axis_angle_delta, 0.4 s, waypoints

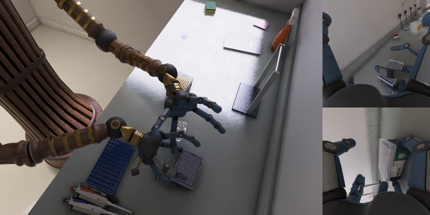R 985 -153 83, 98 1 -19, -14 71 -69, 158, tips 0 -87 179, 90 -2 178, -2 90 178, -87 0 179. L 984 -96 198, 67 -74 -2, -67 -62 41, 195, tips 0 137 159, 137 0 162, 0 -137 162, -137 0 162. Camera 1002 -413 823, -22 50 -84, 91 42 1

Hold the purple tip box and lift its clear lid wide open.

right position: 0.0 0.0 -0.2; rotation: -0.05 0.90 0.43 0.1; gripper: 12.8; thumb: 0.0 1.3 0.0; index: -2.3 0.2 0.1; middle: 0.2 -2.3 0.1; ring: 2.1 0.0 0.0
left position: 0.1 -0.8 -0.8; rotation: 0.97 -0.09 -0.22 1.3; thumb: 0.0 0.0 0.0; index: 0.1 0.0 -0.1; middle: 0.0 -0.1 -0.1; ring: -0.1 0.0 -0.1
